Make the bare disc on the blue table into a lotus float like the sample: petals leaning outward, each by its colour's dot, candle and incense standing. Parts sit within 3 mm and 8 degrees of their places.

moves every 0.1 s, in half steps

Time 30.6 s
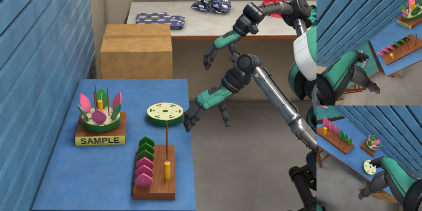C527 R556690689500600500400500497096t515488623i521606624m504606625r487607622l472604602e635659754 L532686576499600500600501503096t515512623i521394624m504394625r487393622l472396602e608686527

hold
R502496500 L502494500
R504486501e509484498 L504484501e495498503
R504472501500500502500e513464495 L504472501500500502500e494490507
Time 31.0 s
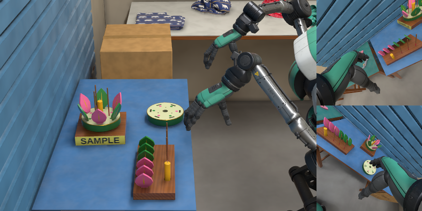C527 R556688689500600500400500497096t515488623i521606624m504606625r487607622l472604602e636658753 L533684576499600500600501503096t515512623i521394624m504394625r487393622l472396602e607686527

R504460499e515448495 L504460501e498478508
R504454499e516440493 L504454499e500466508
R504448501e516438491 L502448498e500462512
R500446500e514438491 L502444500e497462514
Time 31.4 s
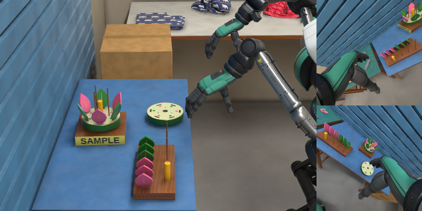C527 R557677689499600500400500496096t515488623i521606624m504606625r487607622l472604602e639646752 L534673576499600500600501503096t515512623i521394624m504394625r487393622l472396602e607679530

R498452500e512440492 L500452500e502462513
R500458500e511442494 L500458500e507460507
R502456500e511444494 L500456500500500502500e507458507
R502456500e511446494 L500456500e507460507
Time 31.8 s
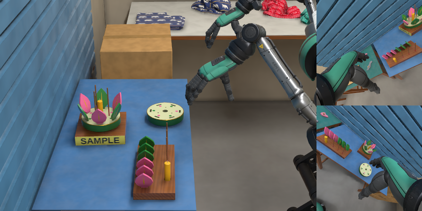C527 R557668689500600500400500497096t515488623i521606624m504606625r487607622l472604602e642634750 L533663576498600500600502503096t515512623i521394624m504394625r487393622l472396602e608671532

R500458500e509448494 L500458500e504462509
R498462500e507450495 L500462500e504462509
R498460500e507450495 L498460500e504462509
R500460500e507450495 L498460500e504462509
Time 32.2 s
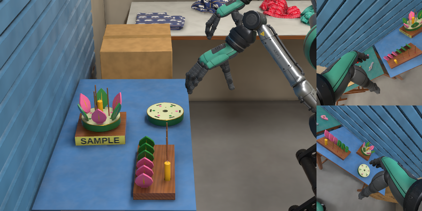C527 R557659689500600500400500496096t515488623i521606624m504606625r487607622l472604602e643623749 L533655576498600500600502503096t515512623i521394624m504394625r487393622l472396602e609663534

R500458500e507450495 L500460500e504462509
R500460500e507450495 L500460500e504462509
R500460500e505450495 L500460500e502462511
R498458500e505450495 L498458500e502460511
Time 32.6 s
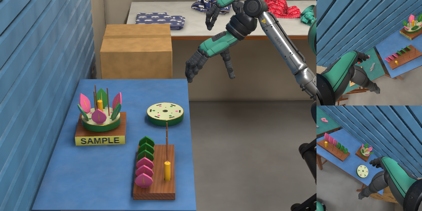C527 R557650689500600500400500497096t515488623i521606624m504606625r487607622l472604602e645612748 L533646576498600500600502503096t515512623i521394624m504394625r487393622l472396602e609655536

R498456500e503450495 L498458500e502460511
R498458500e503450495 L498458500500500498500e500462512
R498458500e503452495 L500458500e500462512
R500460502e503454496 L498462500e500466510
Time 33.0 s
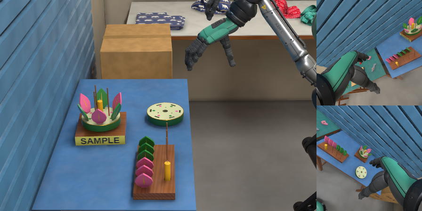C527 R556641689500600500400500497096t515488623i521606624m504606625r487607622l472604602e645601746 L533637576499600500600501503096t515512623i521394624m504394625r487393622l472396602e609646538

R500466502e500456498 L498466500e500470508
R498474500500500500500e500458498 L500474500e501474506
R498484500e498472498 L500486500e498488508
R500494500500500498500 Le494500507
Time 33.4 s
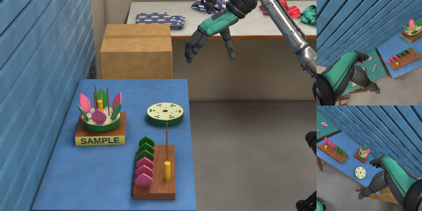C527 R556637689500600501400500496096t515488623i521606624m504606625r487607622l472604602e646593746 L533633576499600500600501503096t515512623i521394624m504394625r487393622l472396602e610641540

R500500500 L498500500
hold
hold
hold
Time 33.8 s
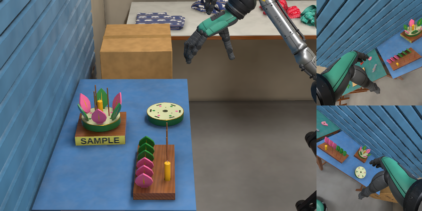C527 R556637689501600501400501497096t515488623i521606624m504606625r487607622l472604602e645593746 L532633576499600500600501503096t515512623i521394624m504394625r487393622l472396602e609642540

hold
B503502500
B508506499
B514511498
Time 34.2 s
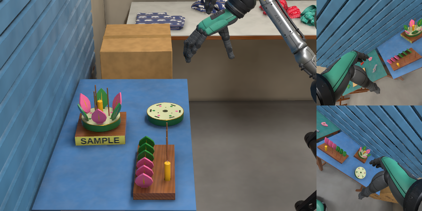C527 R555637688500600500400500497096t515488623i521606624m504606625r487607622l472604602e644593745 L531632575499600500600501503096t515512623i521394624m504394625r487393622l472396602e608642539

B520514497
B525518496
B529521496
B532524495
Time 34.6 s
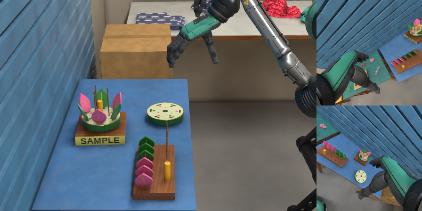C527 R544637681501600501400501498096t515488623i521606624m504606625r487607622l472604602e635593737 L519633568499600500600501502096t515512623i521394624m504394625r487393622l472396602e597642532

B536526495
B539528494
B540530494
B541531494
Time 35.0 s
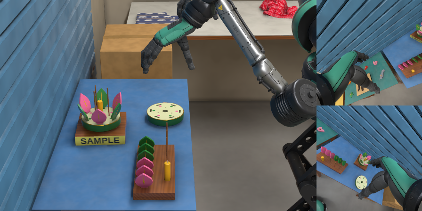C527 R529637670501600501400501500096t515488623i521606624m504606625r487607622l472604602e621593726 L502633558499600500600501500096t515512623i521394624m504394625r487393622l472396602e580642521

B542530494
B541529494
B539529494
B537527495
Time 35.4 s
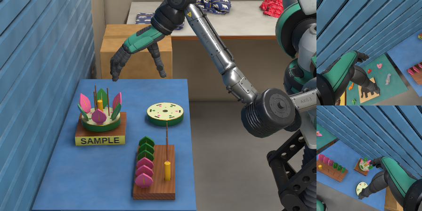C527 R512637659501600501400501501096t515488623i521606624m504606625r487607622l472604602e606593713 L483633548499600500600501498096t515512623i521394624m504394625r487393622l472396602e561642509

B534524495
B529522496
B525519496
B521515497
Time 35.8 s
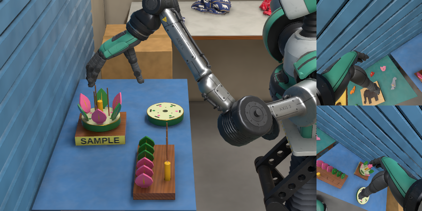C527 R501637652501600501400501503096t515488623i521606624m504606625r487607622l472604602e595593704 L470633540499600500600501497096t515512623i521394624m504394625r487393622l472396602e547642501

B516511498
B509507499
hold
hold
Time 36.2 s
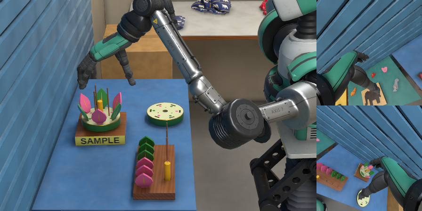C527 R497637650501600501400501503096t515488623i521606624m504606625r487607622l472604602e591593701 L467633538499600500600501497096t515512623i521394624m504394625r487393622l472396602e542642498

hold
hold
hold
hold
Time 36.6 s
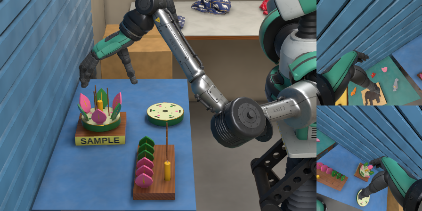C527 R498637650501600501400501503096t515488623i521606624m504606625r487607622l472604602e591593701 L467633539499600500600501497096t515512623i521394624m504394625r487393622l472396602e542642498

Rm500499500
Ri498500500m500485500r500492501l500499501
Ri496500500m500453485r500462496l502480507
Ri495500500m501445465r502437471l505448498
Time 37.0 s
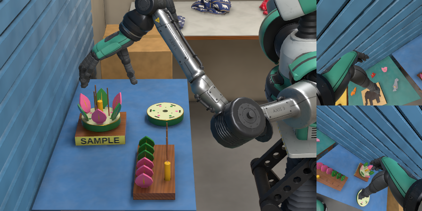C527 R498637650501600501400501503087t515488623i518605624m504573619r487582621l473592607e591593701 L468633539499600500600501497096t515512623i521394624m504394625r487393622l472396602e542642498

Rm502457453r502446450l507437471
Ri498500500m502482464r502473451l505458452
Rr501495472
Rm501499494l500500482
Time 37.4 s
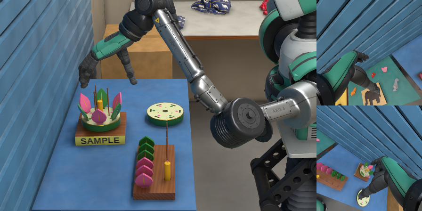C527 R498637650501600501400501503072t515488623i516605624m506544576r490540568l478539563e591593701 L467633539499600500600501497096t515512623i521394624m504394625r487393622l472396602e542642498

hold
Rr500500499l501500498
R501498506
R501496516500502502500
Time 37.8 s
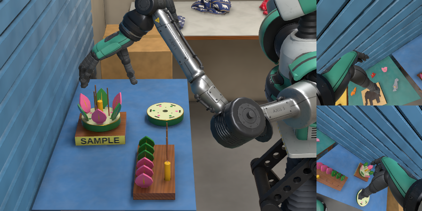C527 R498637651500600501400500503072t515488623i516605624m506544574r490540567l479539560e591593701 L467633539499600500600501497096t515512623i521394624m504394625r487393622l472396602e542642498

R502494531498502502500
R504494542497502504500
R504494552497502504500e523524527
R506496560495502503500e527530530
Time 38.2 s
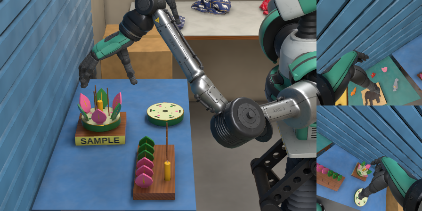C527 R499636660498600498400498505072t515488623i516605624m506544574r490540567l479539560e594598706 L467633539499600500600501497096t515512623i521394624m504394625r487393622l472396602e542642498

R507500567493502503500e529540537
R508506569493500503500e528552541
R510512569493498503500e526560540
R511522566491496502500e524570542
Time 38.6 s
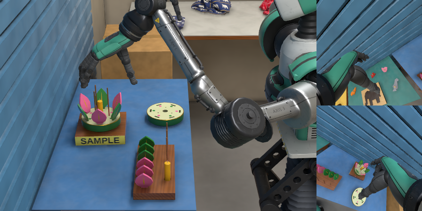C527 R501637675496600492400496504072t515488623i516605624m506544574r490540567l479539560e600608714 L467633539499600500600501497096t515512623i521394624m504394625r487393622l472396602e542642498

R511530557489494504500e518580540
R507538546489490504500e511584535
R504548531489484502500e500594531
R497554514487480502500e487600524
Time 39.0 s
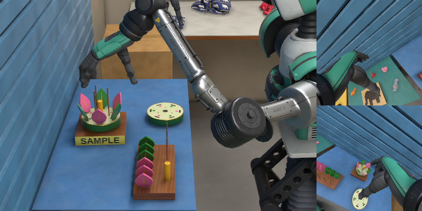C527 R502646683495598483400494495072t515488623i516605624m506544574r490540567l479539560e603627722 L468633539499600500600501497096t515512623i521394624m504394625r487393622l472396602e542642498

R487558495485478503500e474604517
R479560475483474503500e462604508
R468558455479472502500e444600495
R460560435475470501500e432596484
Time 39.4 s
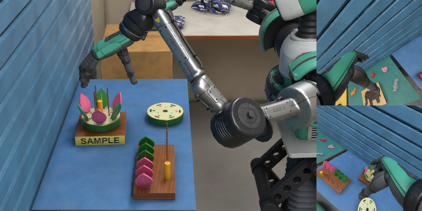C527 R497659676498595468403490477072t515488623i516605624m506544574r490540567l479539560e595649724 L467633539499600500600501497096t515512623i521394624m504394625r487393622l472396602e542642498

R450558414474470499500e420588471
R447556391472468496500e408578459
R447548371475466495500e401560447
R453544352481464494500e396546438
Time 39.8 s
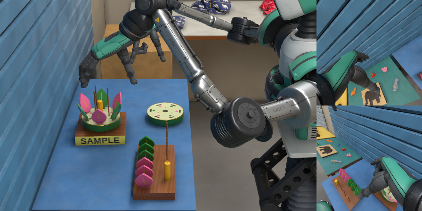C527 R486670651511587452411487456072t515488623i516605624m506544574r490540567l479539560e576666716 L467633539499600500600501497096t515512623i521394624m504394625r487393622l472396602e542642498

R464534335487462495500e396528428
R479528324492460498500e400514420
R492522321498458500500e405498415
R506522324504460503500e412486411
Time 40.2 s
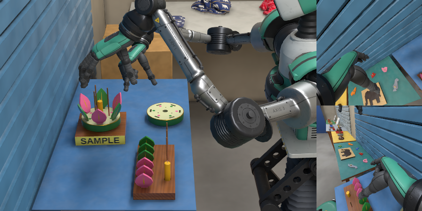C527 R483676614528585455429487431072t515488623i516605624m506544574r490540567l479539560e553669699 L467633539499600500600501497096t515512623i521394624m504394625r487393622l472396602e542642498

R516518332509462506500e423476409
R525516346513462507500e433464409
R532522364518464510500e443458411
R532524384523466515500e454454415
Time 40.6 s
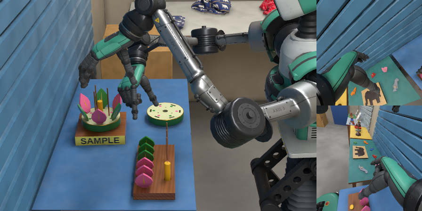C527 R488681583533591475452493413072t515488623i516605624m506544574r490540567l479539560e538662679 L467633539499600500600501497096t515512623i521394624m504394625r487393622l472396602e542642498

R524528411529468518500e464452419
R514530440534468521500e473454423
R502528470540468525500e481448433
R488524498543468527500
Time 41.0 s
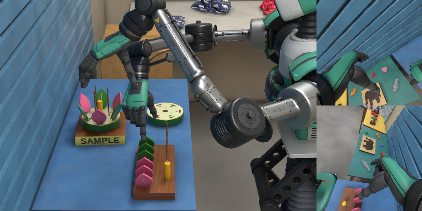C527 R489687573521598508474513404072t515488623i516606624m506544574r490540567l479539560e532652662 L467633539499600500600501497096t515512623i521394624m504394625r487393622l472396602e542642498

R478514520544470525500
R473504531541474521500
R477498532533480517500
R482496527524486511500
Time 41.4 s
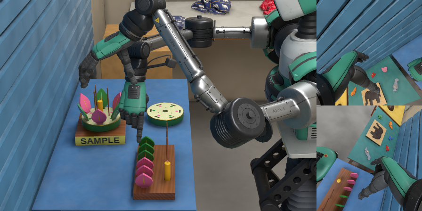C527 R484688580504593536488536408072t515488623i516606624m506544574r490540567l479539560e530644653 L467633539499600500600501497096t515512623i521394624m504394625r487393622l472396602e542642498

R488494518517490508500
R494496509
hold
hold
hold
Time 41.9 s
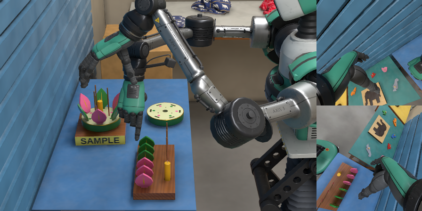C527 R482688583501591541490541409072t515488623i516606624m506544574r490540567l479539560e530642652 L467633539499600500600501497096t515512623i521394624m504394625r487393622l472396602e542642498

R501512496t500505501i500496501
R502526490t500510501i500490501
R502538488502500500500t500512501i500489501
R502542488t500511500i499487497
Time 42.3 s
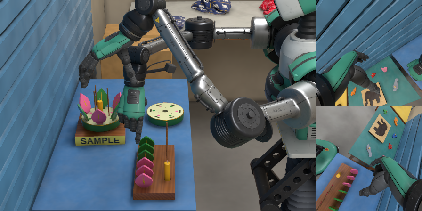C527 R483693581501591542490541410058t515497624i516596625m506544574r490540567l479539560e530645650 L467633539499600500600501497096t515512623i521394624m504394625r487393622l472396602e542642498

R502546488t500511494i499487488
R504546489t500512487i501486483
R502546490t500512483i501489486e501512494
R500546490t501509487i502490493e502514490
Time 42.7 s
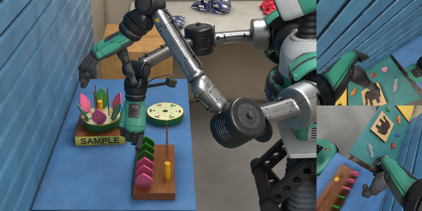C527 R483703579501591542490542410034t516513613i516578609m506544574r490540567l479539560e531649649 L467633539499600500600501497096t515512623i521394624m504394625r487393622l472396602e542642498

R500544490t501511493i501490498
R500546490t501510498i501488500
R500546492t501512499i500495500
R498546491t501508500i501495500
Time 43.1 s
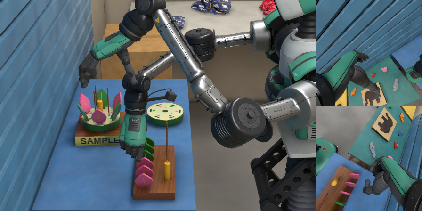C527 R483712577501591542490542410015t517525606i517566608m507544574r490540567l479539560e531653646 L467633539499600500600501497096t515512623i521394624m504394625r487393622l472396602e542642498

R499546494
R499546496t500499500i500499500
R500546500t500500498i501493497m500500499r500500498l500501499
R499544504t500498500i500499500m499500500r500500499
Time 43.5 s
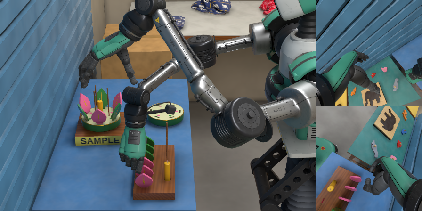C527 R483722576501591542490542410010t517529606i518563607m507544574r490540566l479539560e532658643 L467633539499600500600501497096t515512623i521394624m504394625r487393622l472396602e542642498

R499536506t500501500i500498500
R500526508t501510497i501493497m500500498r500501498l500500499
R501514506t500501501i500501501m501500500r500500501l500499501
R501506504t500500501m500500501
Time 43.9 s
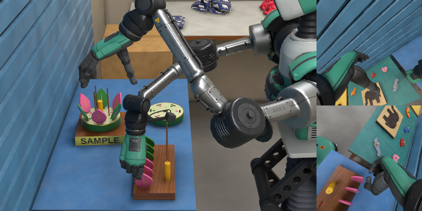C527 R482728577501591542490542410002t518534605i519558605m506544573r490540565l478539559e533661644 L467633539499600500600501497096t515512623i521394624m504394625r487393622l472396602e542642498

hold
hold
hold
R504516509502502500500
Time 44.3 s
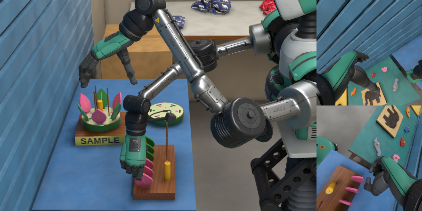C527 R483729577500591542490542410007t518531607i518562608m506544575r490540566l478539560e533661644 L467633539499600500600501497096t515512623i521394624m504394625r487393622l472396602e542642498

R507532518e498506512
R505546524502500500500
R501548525
R502540521
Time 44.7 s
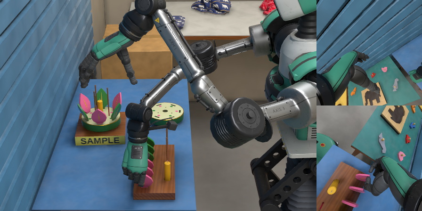C527 R484738582500590543489543410007t518531607i518562608m506544575r490540566l478539560e533664647 L467633539499600500600501497096t515512623i521394624m504394625r487393622l472396602e542642498

R499526514
R501514506
R502506502
hold
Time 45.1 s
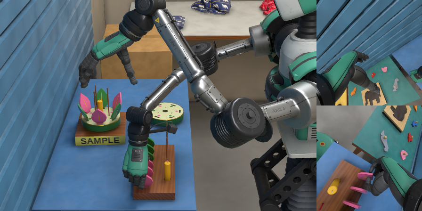C527 R484741584500590543489543410007t518531607i518562608m506544575r490540566l478539560e533666648 L467633539499600500600501497096t515512623i521394624m504394625r487393622l472396602e542642498

R500500500
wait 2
Rt500503500i500497500
Rt500505500i500495500
Ri500495500
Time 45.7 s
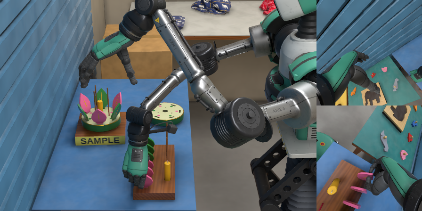C527 R484741584500590543489543410003t518534607i518559608m506544574r490540566l478539560e533666648 L467633539499600500600501497096t515512623i521394624m504394625r487393622l472396602e542642498

Rt500503500i501495500
Rt500499500i501495500
Rt500497500i501495500
Rt500498499
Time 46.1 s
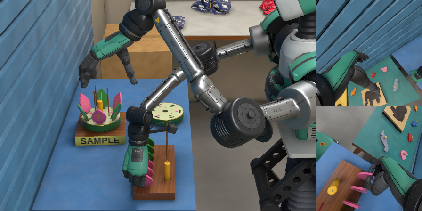C527 R484741584500590543489543410000t517533607i519554608m506544574r490540566l478539560e533666648 L467633539499600500600501497096t515512623i521394624m504394625r487393622l472396602e542642498

Rt500505497i500495497m500500499r500500499l500501499
Rt501513494i501490493m500500497r500500497l501500497
Rt502518491i503486490
Rm500500497r500500497l501501497
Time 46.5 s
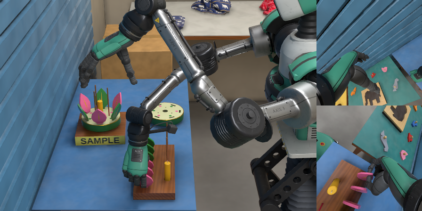C527 R483741584500590543489543410000t517536606i521553608m506544572r490540564l479539557e533666648 L467633539499600500600501497096t515512623i521394624m504394625r487393622l472396602e542642498

R502492500t502516491i501485489m500500497r500500497l501501497
R500482500m500500497r500500497
R500470500m500500497r500500497l500500498
R498460500500502498500m500500497r500500497l500500498
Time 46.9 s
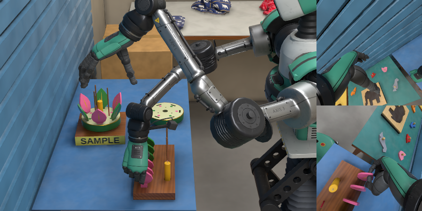C527 R484737583500590543489543410000t516536606i519553608m506544568r490540560l479540554e533665649 L467633539499600500600501497096t515512623i521394624m504394625r487393622l472396602e542642498

R483448494498512498500
R462436488496524497500m500500497r500501498l500501498
R435426491495540497500
R416422503493554496500m500500497r500501498l500501498
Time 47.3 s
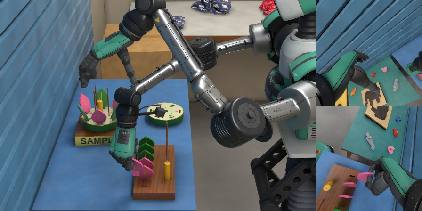C527 R474723582512592538471540413000t516537606i519553608m506544565r490541558l479541552e532660644 L467633539499600500600501497096t515512623i521394624m504394625r487393622l472396602e542642498

R417426544488566498500
R433436586488576500500e490466569
R457452620485582501500m500501499r499502499l500501499e494474629
R481466631485584503500e509482653
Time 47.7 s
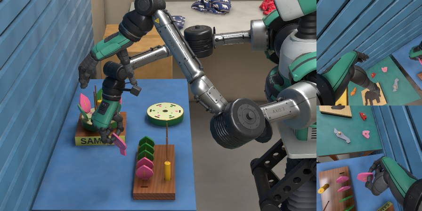C527 R462711600528594518428533439000t516537606i519553608m506544563r490542556l478542551e531653655 L467633539499600500600501497096t515512623i521394624m504394625r487393622l472396602e542642498

R499478633485584505500
R511486625486584507500
R520492621488586508500
R525494619488586508500
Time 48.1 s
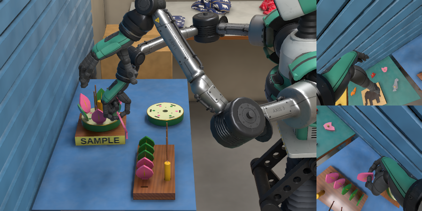C527 R465709625524597492403523491000t516537606i519553608m506545563r490542556l478542551e539651686 L467633539499600500600501497096t515512623i521394624m504394625r487393622l472396602e542642498

R528498622490586510500e565492599
R532502625494584511500e566490585
R535504626496584511500e567494573
R539506626498584512500
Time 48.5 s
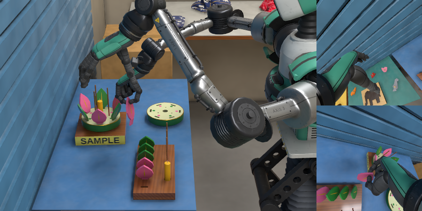C527 R471709651504597477414515548000t516537606i519553608m506545563r490542556l478542551e554650705 L467633539499600500600501497096t515512623i521394624m504394625r487393622l472396602e542642498

R541508627502580513500
R541510627503574513500
R543512629504566509500
R543514629503556507500e562494535
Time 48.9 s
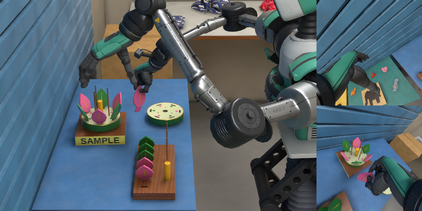C527 R480711678484597482448507585000t516537606i519553608m506545563r490542556l478542551e568651715 L467633539499600500600501497096t515512623i521394624m504394625r487393622l472396602e542642498

R543518629503536505500
R543518627504516503500
R543522627502506498500
R543522627
